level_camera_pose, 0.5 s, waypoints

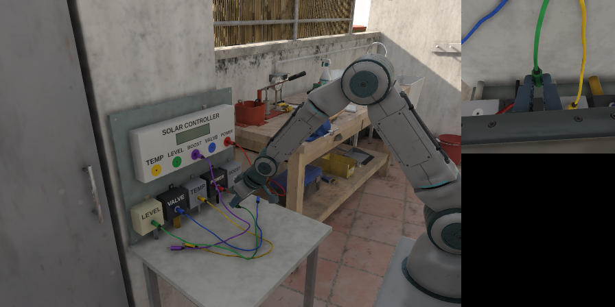R -1 562 926, -45 82 35, -61 1 -79, 12. Base. Camera 637, -1 38 92, 100 3 0
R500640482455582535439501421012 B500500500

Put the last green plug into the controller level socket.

R505597461457583536437501423000
